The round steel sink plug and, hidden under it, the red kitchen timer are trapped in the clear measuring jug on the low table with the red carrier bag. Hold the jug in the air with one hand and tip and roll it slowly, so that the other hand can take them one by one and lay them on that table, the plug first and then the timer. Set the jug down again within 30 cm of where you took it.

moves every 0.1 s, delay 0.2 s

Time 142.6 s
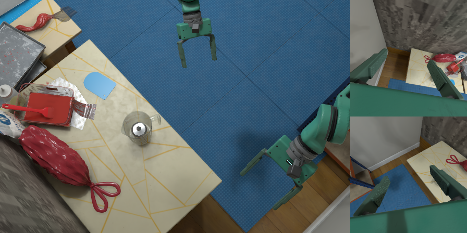C572 R520842407516561423406486469104e584745467 L552770285443565449433500575104e657746379

hold
B500498501
B501492502
B501485504
B502476506
B503469508
B504461510
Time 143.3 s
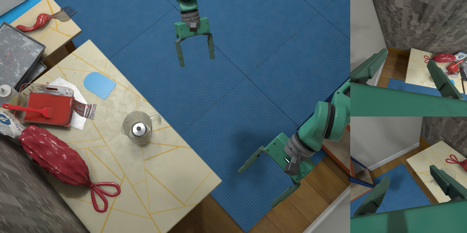C572 R518842409517561423406486468104e582745469 L550770287444565449433500574104e655746381

B504455512
B505449514
B506443516
B506439517
B507435518
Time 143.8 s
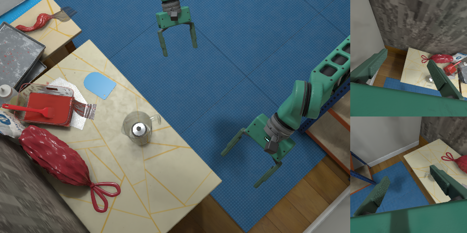C572 R501842420520561424408486464104e564745482 L539770300446565447430500571104e641746397

B507432518
B507429519
B507427519
B508427520
B508426520
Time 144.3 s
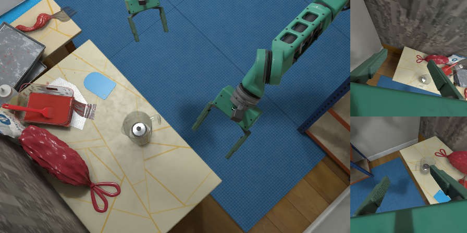C572 R478842434525561425410486458104e534745501 L523770316449565443426500567104e617746421

B507428520
B507430519
B507433518
B507437517
B506441516
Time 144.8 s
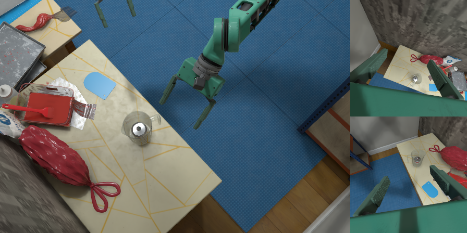C572 R448842450530561427413486452104e499745521 L502770336454565440421500561104e588746447

B505445515
B505451513
B504457512
B504464510
B503471508
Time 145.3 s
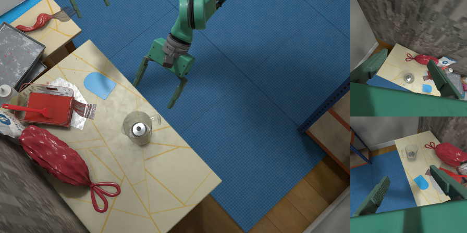C572 R422842461535561429417486447104e471745534 L482770350457565437417500556104e564746466

B502478506
B500486504
hold
hold
hold
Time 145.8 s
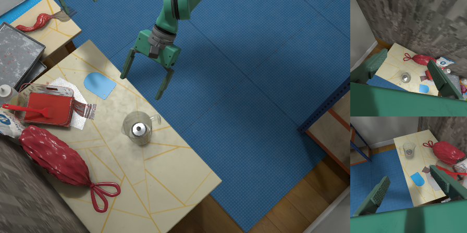C572 R412842465536561430418486445104e457745540 L475770356459565436416500554104e552746474

hold
hold
hold
hold
R500502500 L500502500
R500505500e500505500 L500505500e500505500
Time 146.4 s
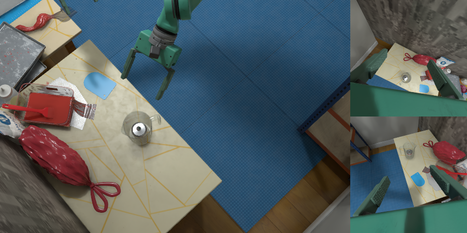C572 R413842464536561430418486445104e458745540 L476770355459565436416500554104e552746474

R500508500e501509500 L500509500e500509500
R500512500e501513501 L500512500e500513500
R500515500e501516500 L500514500e500516500
R500519500e500520500 L500519500e500520500
R501522500e500522500 L500522500e500522500
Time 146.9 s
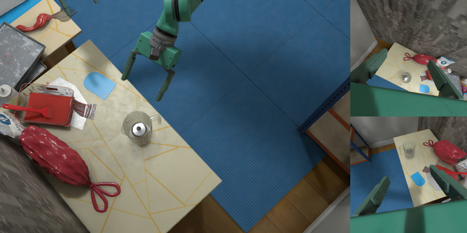C572 R412844465536561430418486445104e457748540 L475772355459565436416500554104e552749474

R501526500e498523499 L500526500e500522501
R499527500e496522498 L500527500e501522501
R499526500e497522499 L500526500e500522501
R500523500e500522500 L500522500e500522500
R501523500e500522500 L500523500e500522500
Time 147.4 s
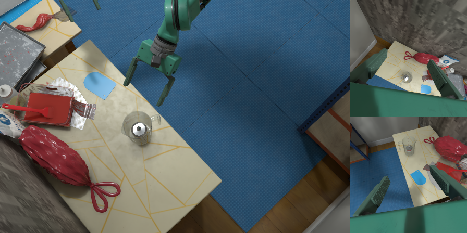C572 R412857464536561430418486445104e457759539 L475785355459565436416500554104e552759474

R500521500e501522500 L500521500e500522500
R500521500e501522500 L500521500e500522500
R500522500e500522500 L500522500e500522500
R500522500e500522500 L500522500e500522500
R500522500e500522500 L500522500e500522500
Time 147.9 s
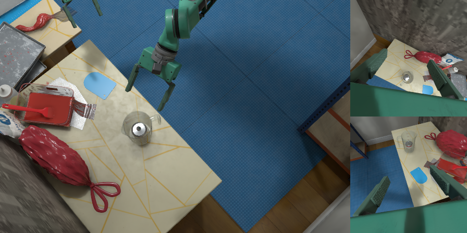C572 R412868464536561430418486445104e456770539 L475796355459565436416500554104e552770474

R500522500e500522500 L500521500e500522500
R500521500e500522500 L500521500e500522500
R500521500e501522500 L500521500e500523500
R500522500e500523500 L500523500e500523500
R501523501e500523500 L500523500e500523500
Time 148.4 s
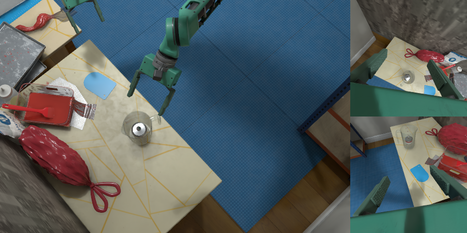C572 R412879464536561430418486445104e456781539 L475807355459565436416500554104e552781474

R500522500e501523500 L500522500e500523500
R500523500e500523500 L500523500e500523500
R500523500e500523500 L500523500e500523500
R500522500e500523500 L500522500e500522500
R500523500e500522500 L500522500e500522500
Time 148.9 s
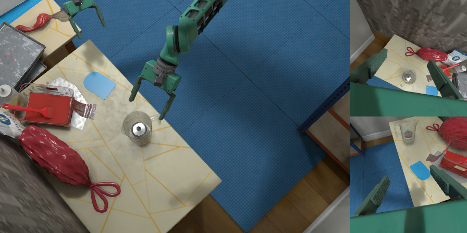C572 R412890464536561430418486445104e456792539 L475818355459565436416500554104e552793474

R500523500e500522500 L500523500e500522500
R500522500e501522500 L500522500e500522500
R500522500e500522500 L500522500e500522500
R500521500e500522500 L500521500e500522500
R500522500e500522500 L500522500e500522500
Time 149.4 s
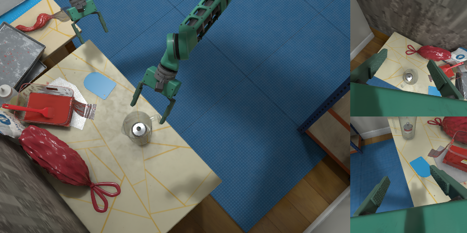C572 R413902465536561430418486445104e456803539 L475829355459565436416500554104e552804474

R500522500e500522500 L500522500e500522500
R500523500e500522500 L500523500e500522500
R500522500e500522500 L500522500e500522500
R500521500e501522500 L500522500e500522500
R500521500e500522500 L500522500e500522500
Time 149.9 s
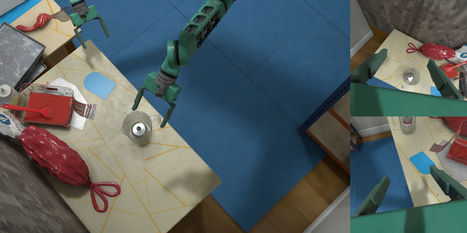C572 R412913464536561430418486445104e456814539 L475840355459565436416500554104e552815474

R500522500e500522500 L500522500e500522500
R500522500e500522500 L500521500e500522500
R500522500e500522500 L500521500e500522500
R500521500e500522500 L500522500e500522500
R500521500e501522500 L500521500e500522500
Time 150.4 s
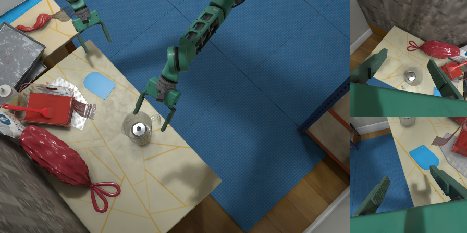C572 R413924465536561430418486445104e456825539 L475851355459565436416500554104e552826474

R500519500e502522501 L500519500e500522500
R500516500e504521502 L500515500e499522499
R500512500e503517502 L500512500e500517499
R500509500e501511501 L500509500e500511500
L500505500
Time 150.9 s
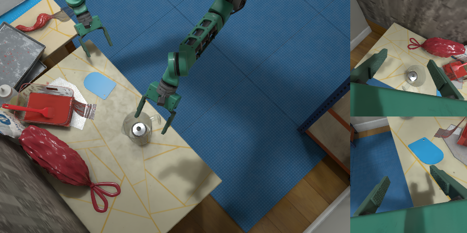C572 R412933464536561430418486445104e457836540 L475861355459565436416500554104e552837474

hold
hold
R500501500
hold
hold
L500506508499496500460
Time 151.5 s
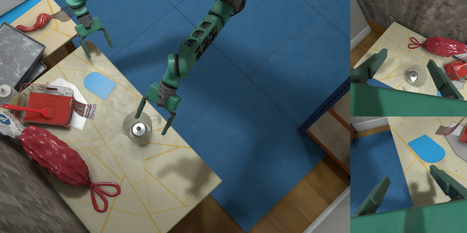C572 R412936465536561430418486445104e457839540 L475864355459565436416500554104e552840474

L500512516499491500460
L499520527498486500460
L499523532497483500500
L499526535496481500500
L500526536496481500460
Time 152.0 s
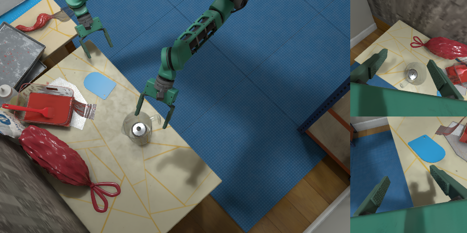C572 R412936464536561430418486445104e457839540 L475869363468564430409501542101e555839478

L500526536496481501460
L500525535496481501460
L501526536497480500463
L500525536497480500500
L500525536496480500500
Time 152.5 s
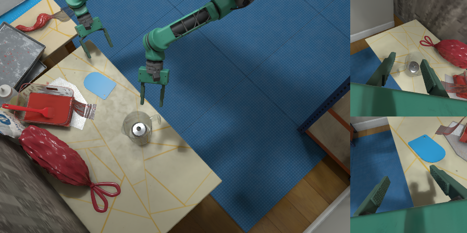C572 R413936464536561430418486445104e457839540 L475880379490559420401502514062e562839480

L500526537496480500500
L501527535497480500500
L501529530497481501500
L501534515497482501500
L502537499498484500500
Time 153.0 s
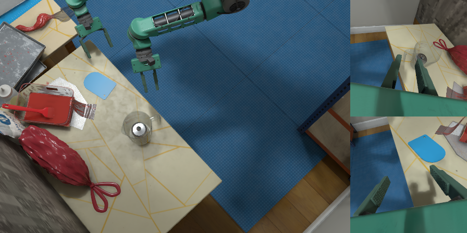C572 R412936465536562430418486445104e457839540 L476894399521553418403502477034e553839474

L502534481499488500500
L502529469500493500500
L503522467
L502516472
L501509484
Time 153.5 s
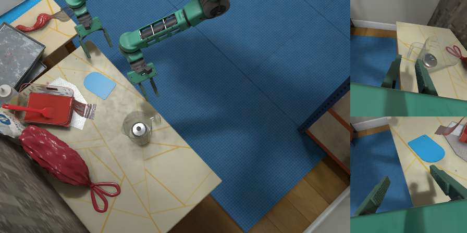C572 R412936464536561430418485445104e457839540 L476910393537550422410500457034e535837469

hold
hold
hold
hold
L504506492500501500500
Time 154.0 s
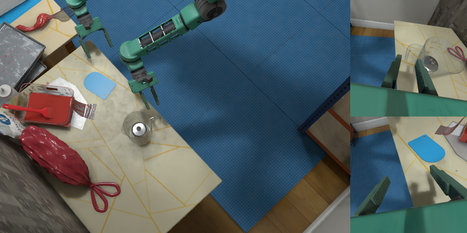C572 R412936465536561430418486445104e457839540 L477913387537551422410500457034e531836466

L507513485500502500500
L511517480500503500500
L510516479499503500500
L510515480
L508513481500501500500
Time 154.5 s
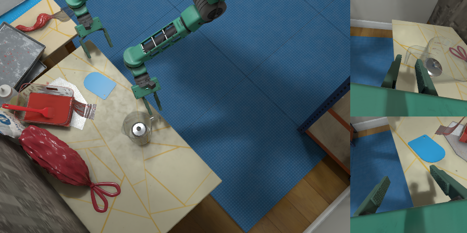C572 R412936464536561430418486445104e457839540 L480918381535551421409500460034e530836465

L506511482
L506510484
L504506490
L502503497
hold
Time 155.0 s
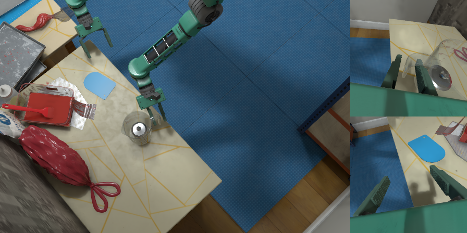C572 R412936464536561430418486445104e457839540 L483924372534550421408500461034e527834460

L500500501500500500466
L500500500
hold
hold
hold
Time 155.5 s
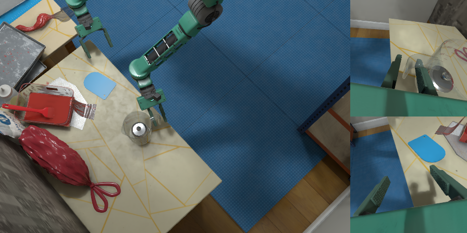C572 R412936464536561430418486445104e457839540 L484925372534550421408500461032e526834459

hold
hold
hold
hold
hold
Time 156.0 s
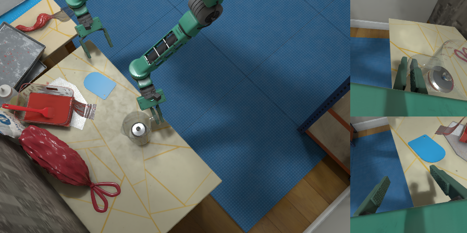C572 R412936464536561430418486445104e457839540 L484925372534550420408500461010e526834459

hold
hold
R501497498500500500460 L500490500
R502495495500500500460 L500479500
R503492492500500499460 L498468500500502499500
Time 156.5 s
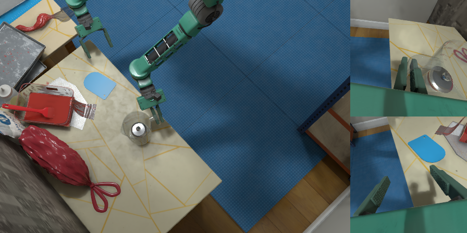C572 R412936464536561430418486445104e457839540 L484924372534550420408499461009e527834459

R503490490501499499500 L495464499498504499500
R503488488 L492468500497506497500
R504487487501499499460 L489476501497509494500
R504485486500499499460 L487484501497511493500
R503483485500499499460 L488488502497511493500
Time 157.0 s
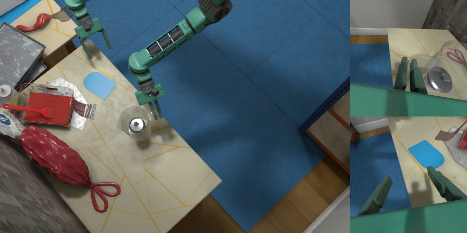C572 R414932461537562431418487444092e459838541 L483912373532549419406504465009e536837465

R505484484501499499462 L487489501497511493500
R504483484 L488490502497511493500
R504483483501500499500 L487490502497511493500
R504483484 L488491502498511493500
R505484484501499498500 L487490502498511493500
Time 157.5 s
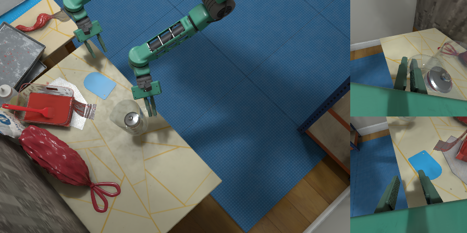C572 R416923452539562432419489443042e459838542 L476905374521541411403517485009e539838467

R505483484 L487490502498511494500
R504483483500499499500 L487490502497511494500
R504483484500499499500 L487491502497511493500
R504483484501499499500 L488491503498511493500
R504483484501499499500 L487491503498512493500
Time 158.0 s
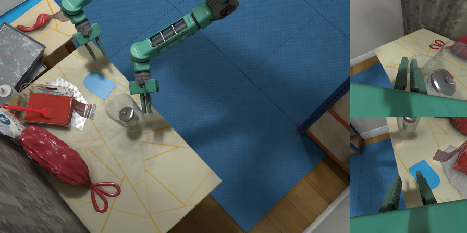C572 R418915444541562434419491442036e459838543 L470900375509536407405530502009e542839469

R504483484 L487490502498512494500
R505484484501499498500 L487491503498511493500
R504483484 L487491503498511493500
R504483484 L487491503497511493500
R504483484500499499500 L487490503497511494500
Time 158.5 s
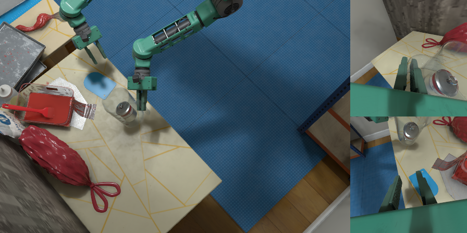C572 R421906437544563435420494440036e457837542 L464896377495533406412544519009e546839471

R505484484501499499500 L488491504498511493500
R504483484501499499500 L487491504498511493500
R504483484501499499500 L487491503498511493500
R504483484 L487491503498511493500
R505484484501499499500 L488491503498511493500
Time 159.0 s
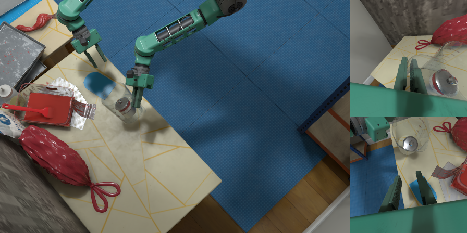C572 R423898429545563437421496439036e454837539 L457892378482530406424556533009e550839473

R506485483 L488491504498511493500
R507488481501499499500 L488492504498511493500
R508494482 L487491504498511493500
R508500484500500499500 L487491504498511493500
R507504487500500499500 L487492504498511492500
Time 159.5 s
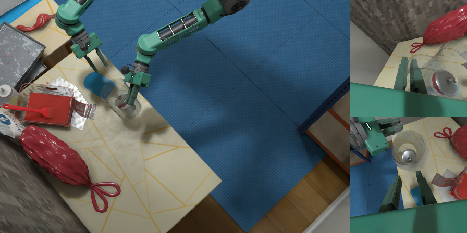C572 R426891420547563439421498438036e451837536 L451888380468531410440567544009e553840474

R507506489 L488492504498511493500
R506505491 L489493504498510494500
R505505494 L491493503499508496500
R502503497 L495496502499505497500
L499498501500502499500
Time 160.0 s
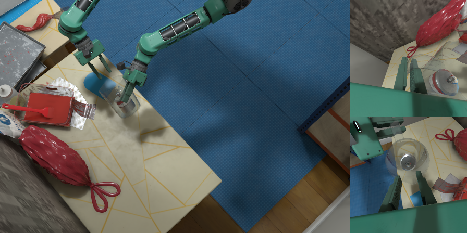C572 R429893414548563439422499438036e449837532 L445885382456532416457575551009e555840475

L500500500
hold
hold
hold
R506506494
R511513487
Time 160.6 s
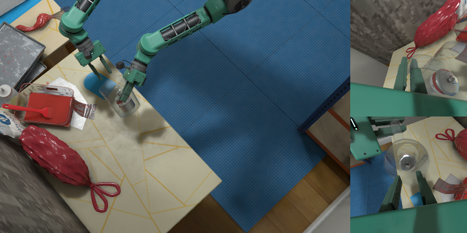C572 R430893414548563439421499438036e449837532 L444884383455533417460576552009e555839476

R516519482499500500500
R518521479
R517520481
R514517484
R510514487
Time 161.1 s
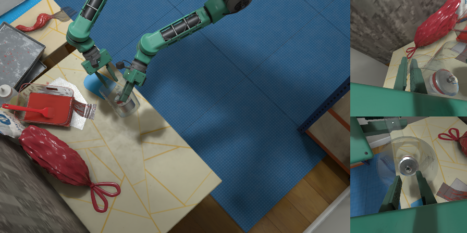C572 R436901407548562438421499438036e447837528 L444884383455533417460576552009e555839476

R509512488
R508510488
R508510490
R505506493
hold
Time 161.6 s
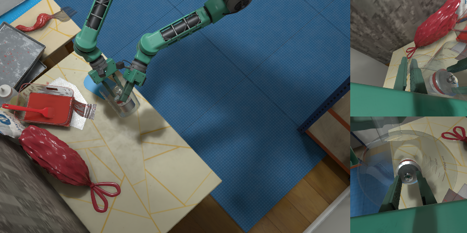C572 R441908400548562438422499438036e446836522 L444884383455533417460576552009e555839476

R500500500
R500501501500501500464
R500500500
hold
hold
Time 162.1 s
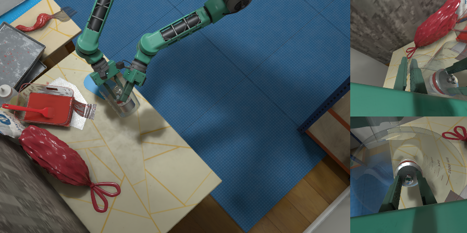C572 R442909399547562438421499439036e446836520 L444884383455533417460576552009e555839476

hold
hold
hold
hold
hold
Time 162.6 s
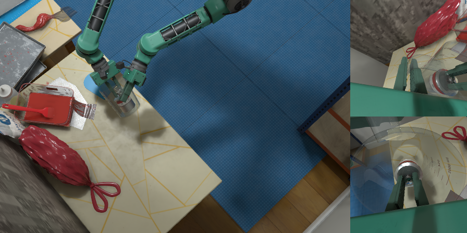C572 R442909399547562438421499439020e446836521 L444884383455533417460576552009e555839476

hold
hold
hold
R495491506
R490482513
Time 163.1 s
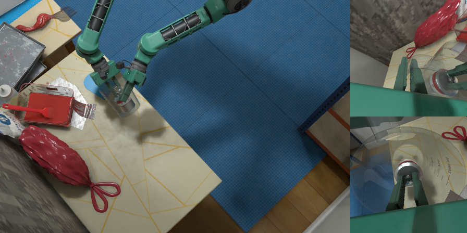C572 R442909399547562438421499439019e446836521 L444884383455533417460576552009e555839476

R483473521
R478470527
R474467532500499500500
R471471534502498501500
R467490532506497505500
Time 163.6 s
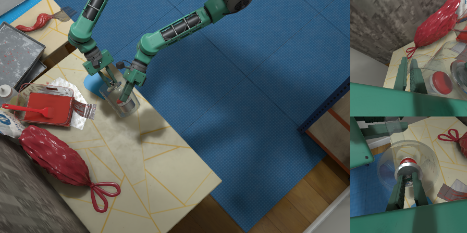C572 R435898408547562438421499439019e448836528 L444884383455533417460576552009e555839476

R463511529510496510500
R461527526512495513500
R461533523514494514500
R463535523514494514500
R463534523514494514500
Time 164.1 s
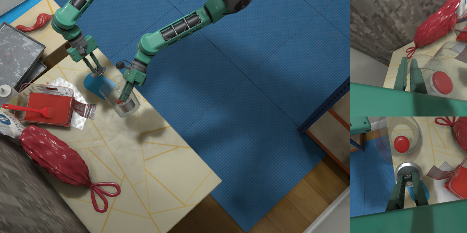C572 R418899424541576449425497434019e448836531 L444884383455533417460576552009e555839476

R462534524514495514500
R462533523514495514500
R462533523514495514500
R462533523513494514500
R461532523513494514500
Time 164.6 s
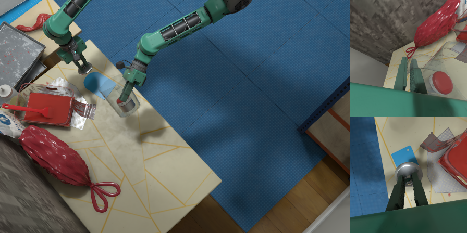C572 R401915434527592471432497427019e442835524 L444884383455533417460575552009e555839476

R462531522513495514500
R466530520512495513500
R472530516510496511500
R482529510506497507500
R490527505503499504500
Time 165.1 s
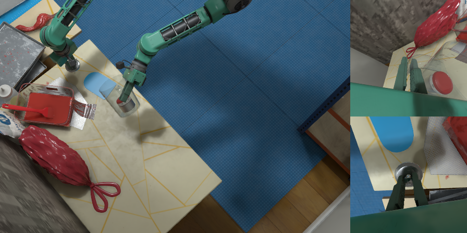C572 R381932446506600496440500420019e435833517 L444884383455533417460575552009e555839476

R496525502
R499522500500500501517
R500514500
hold
R500500499
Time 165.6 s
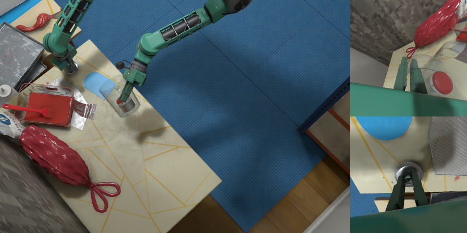C572 R378945448501600500442500419019e429830509 L444884383455533417460575552009e555839476

hold
hold
hold
R500500500
hold
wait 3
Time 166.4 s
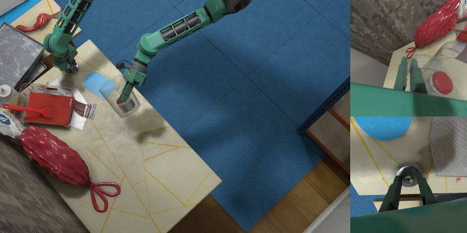C572 R378945448501600500442500419036e428829509 L444884383455533417460576552009e555839476

hold
R500500499
hold
hold
R499500499
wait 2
R500487500 L500499502498499499500
R502474499500500499500 L500498504495498499500
R509465495496501495500 L500498506492498499500
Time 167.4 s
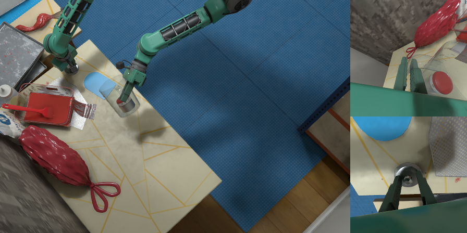C572 R377945448500600500442500419036e428829508 L444884383455533417460576552009e555839476

R517466491493503491500 L499498507491498499500
R522473487489504488500 L499497507490498499500
R525482484488505485500 L498496507490499499500
R527488484487505484500 L499496507490499499500
R527488483487505484500 L499497508490498499500
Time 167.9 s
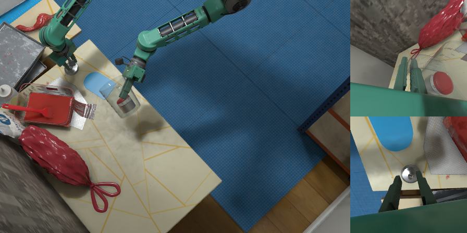C572 R382932446508599493440499420036e434833517 L444884385458524413460582542009e554840475

R527488484487505485500 L499497508490498499500
R526487484487505484500 L499497508490498499500
R526486484487505484500 L499496507490498499500
R525486484487505484500 L499497507490498499500
R526486484486505485500 L499497507490498499500
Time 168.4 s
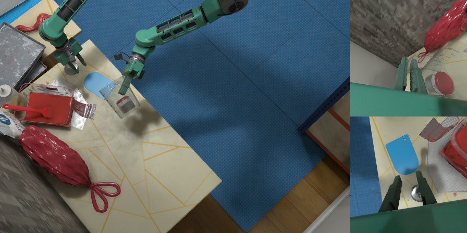C572 R396925437533589468432499427036e436834520 L444882389461507408461589524009e551840474

R525486484486506485500 L500497508490498499500
R525485485487505485500 L500496508490498499500
R524485485487505484500 L499496508490498499500
R524484484487505484500 L499496508490498499500
R523484485487505485500 L498496508490498499500
